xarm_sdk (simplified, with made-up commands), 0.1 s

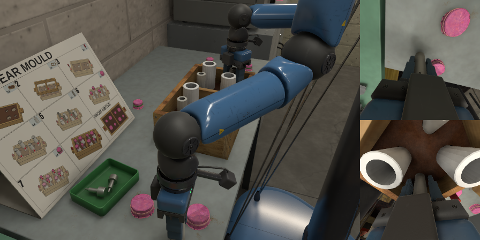R 306 -82 81, 0 0 -100, 87 -49 0, 42. L 273 513 48, 0 0 -100, 14 -99 0, 29. Base. Camera 128 869 555, 30 -77 -55, -93 -37 0
right.set_servo_cartesian([306.0, -82.0, 81.2, 179.9, -0.3, 60.6])
right.set_gripper_position(378)
left.set_servo_cartesian([273.3, 512.6, 48.2, 179.9, 0.0, 7.8])
left.set_gripper_position(262)
base.move(0.0, 0.0, 0.0)

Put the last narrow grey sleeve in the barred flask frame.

right.set_servo_cartesian([305.1, -82.4, 84.0, 179.9, -0.3, 60.6])
left.set_servo_cartesian([272.9, 511.3, 49.9, 180.0, 0.0, 7.9])
left.set_gripper_position(241)
